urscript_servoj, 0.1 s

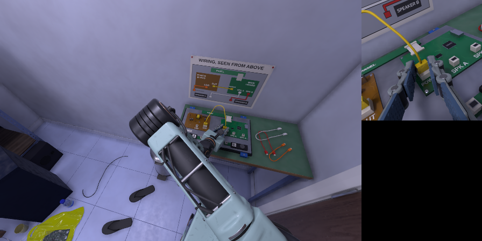R joints -75 72 -29 119 59 -48 22, 538 211 58, 93 -14 -35, -15 -99 -1, 23. Torso joints 430. Base. Camera -14 174 741, 54 32 -78, 51 -86 0
servoj([-1.3023, 1.2586, -0.5073, 2.0750, 1.0375, -0.8296, 0.3889])
rq_move(213)
set_torso([0.430])
set_base([0.000, 0.000, 0.0000])

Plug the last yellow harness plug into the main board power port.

rq_move(181)
set_base([0.000, 0.000, 0.0003])
